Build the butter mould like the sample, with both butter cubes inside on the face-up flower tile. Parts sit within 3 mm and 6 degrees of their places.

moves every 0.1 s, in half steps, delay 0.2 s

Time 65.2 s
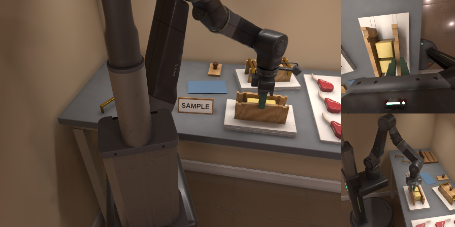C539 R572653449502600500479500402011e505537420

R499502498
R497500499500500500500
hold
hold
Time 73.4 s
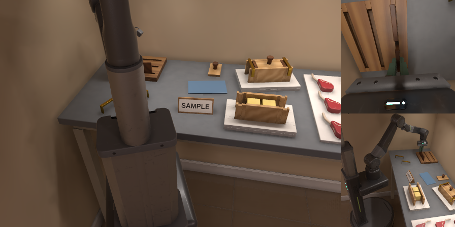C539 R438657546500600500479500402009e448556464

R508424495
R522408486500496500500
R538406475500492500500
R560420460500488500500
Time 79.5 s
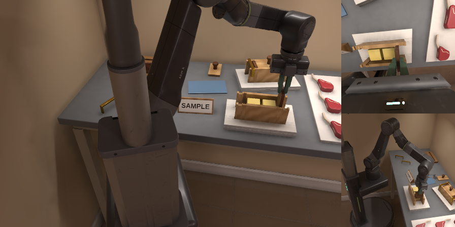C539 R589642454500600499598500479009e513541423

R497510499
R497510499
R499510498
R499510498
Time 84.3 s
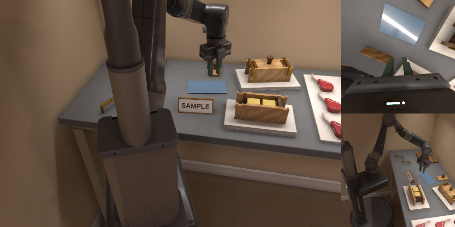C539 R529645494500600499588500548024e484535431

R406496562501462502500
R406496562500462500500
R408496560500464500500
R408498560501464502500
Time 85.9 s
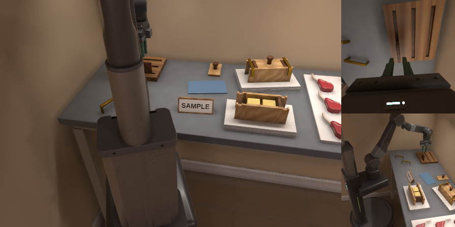C539 R459647541500600500522500598024e458549458

hold
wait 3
R502498496
hold
hold
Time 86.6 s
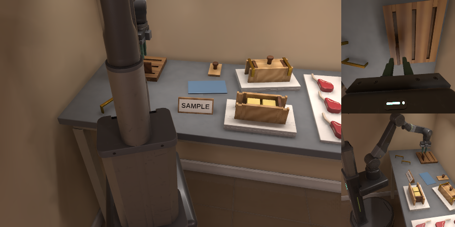C539 R459648541500600500522500598024e458549458

hold
R501520497
R501540497
R502542499
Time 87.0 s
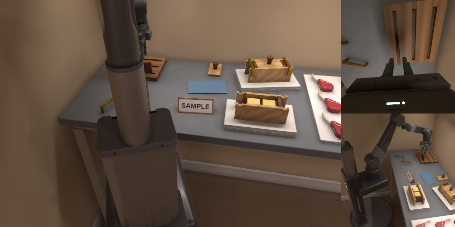C539 R460650541500600500522500598024e458549458

R502528499
R501516497
R501510497
hold
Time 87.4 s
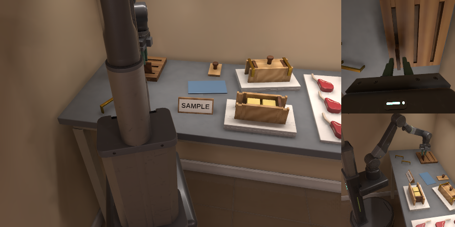C539 R460657541500600500522500598024e458551461

hold
R499498498500500500476
hold
hold
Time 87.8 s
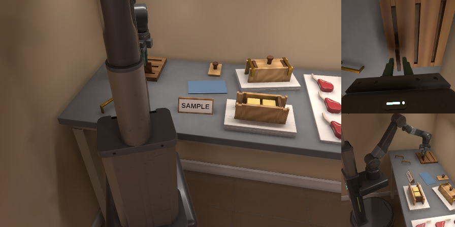C539 R460657541500600500522500598024e458552461

hold
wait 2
R501486497
R502472496
R509448492500502500500
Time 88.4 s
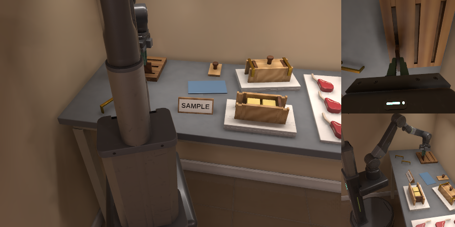C539 R460657541500600500522500598009e458551461

R521434481500506500500
R544438461500514500500
R567452442500522500500
R582468432500530500500
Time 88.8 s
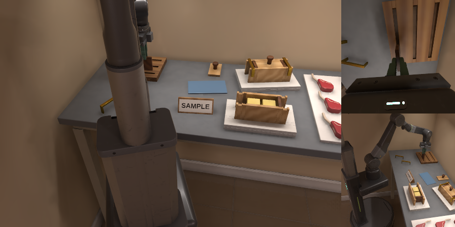C539 R463646539500600500525500597009e461546454

R585478429500534500500
R584486428500536500500
R581486430500538500500
R578486432500538500500
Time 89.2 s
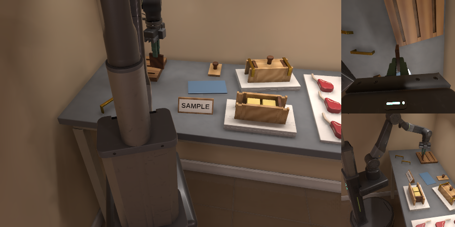C539 R480640525499600501546500589009e469538441

R575488436500538500500
R574490437501538502500
R572488438501538502500
R572488438500538500500
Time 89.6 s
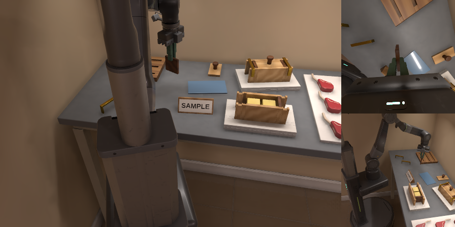C539 R497638511499600501569500573009e474534431

R570488439500538500500
R570488439500538500500
R571488441500538500500
R571488441500538500500
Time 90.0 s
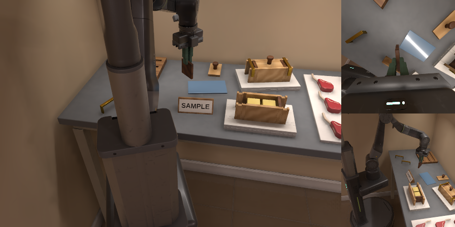C539 R512636498498600503586500550009e478532423

R572488438500538500500
R575488436500538500500
R577488435500538500500
R579488431502538499500
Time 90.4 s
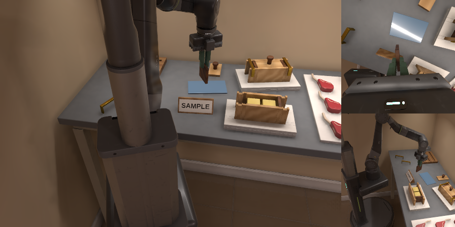C539 R528633486498600504597501524009e481531417

R583486429502538499500
R584488428499536498500
R582492432499530498500
R568506443499524498500
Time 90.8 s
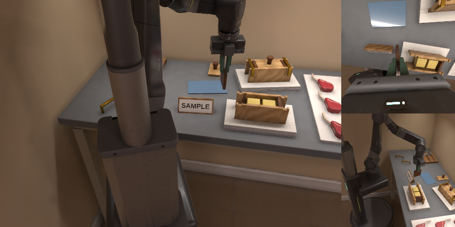C539 R546631471499600505600501496009e485530413

R551520457500516500500
R528528477500508500500
R509524492
R497512499
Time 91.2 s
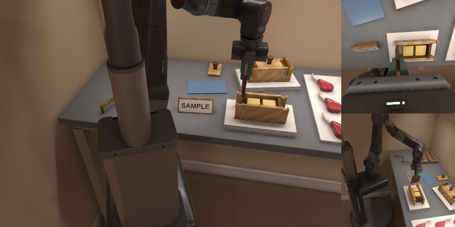C539 R559633460500600505598501480009e490531413

hold
R497500499
hold
hold
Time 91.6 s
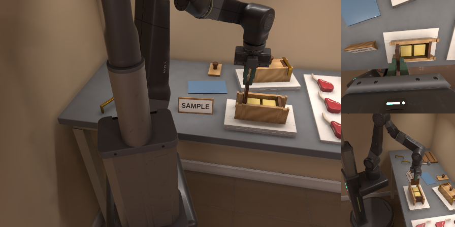C539 R560636460500600505598501480009e491531414

hold
R496498501
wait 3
R497500499
R497502499
R498504501
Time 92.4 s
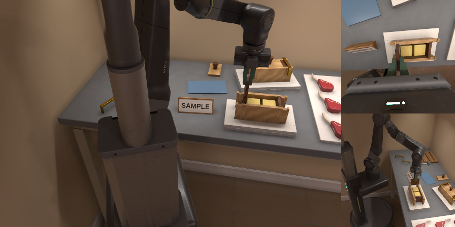C539 R559636460500600505598501480009e491531414

R498504501
R497506499
R497506495
R498506497
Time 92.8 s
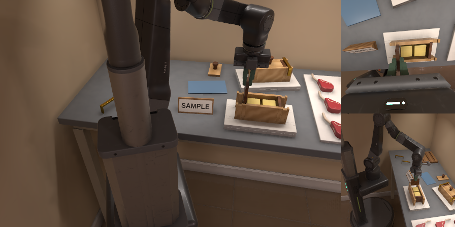C539 R559637460500600505598501480009e491532415

R499506498499502498500
R498508501496502501500
R497508502494502502500
R498508504
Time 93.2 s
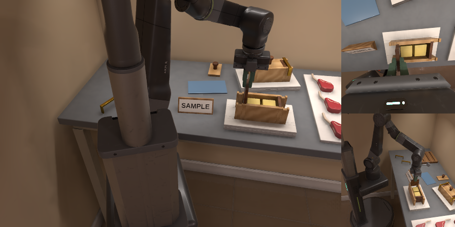C539 R559639460500600504598501479009e492532415

R498510501497500499500
R497510499497500499500
R497510499
R497510499
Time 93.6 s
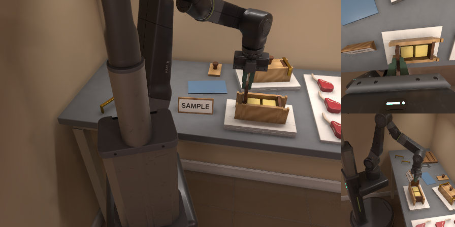C539 R559641460500600501598501479009e494533417

R497510499
R497510499
R497510499
R498510501
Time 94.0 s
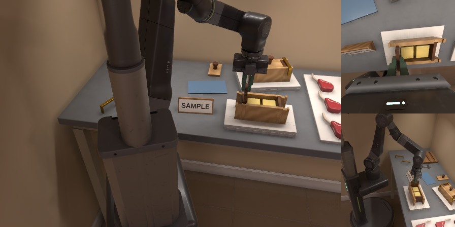C539 R559644460500600501598500479009e494533418

R499510498
R499510498
R497510499
R497510499
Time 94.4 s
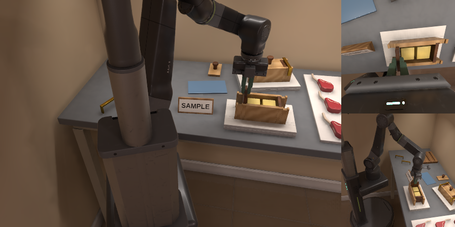C539 R559646460500600501598500479009e496534419

R497510499
R499510498
R499510498
R498510501
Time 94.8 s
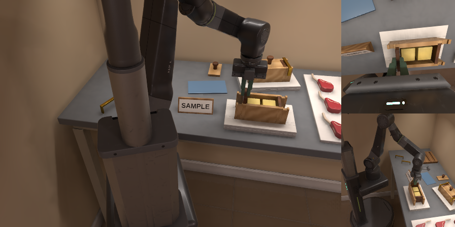C539 R559648460500600501598500479009e497534420

R498510501
R497510499
R499510498
R499510498
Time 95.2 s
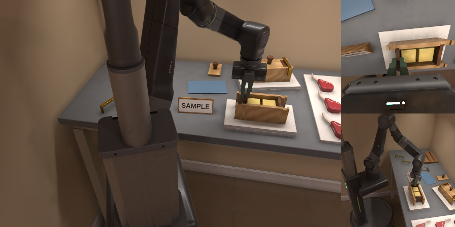C539 R559651460500600501598500479009e498535421

R497510499
R497510499
R497510499
R499508498
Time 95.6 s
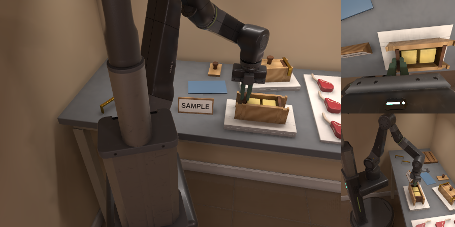C539 R559653460500600501598500479009e499535423

hold
hold
R497502499500500500510
R497502499500500500508
hold
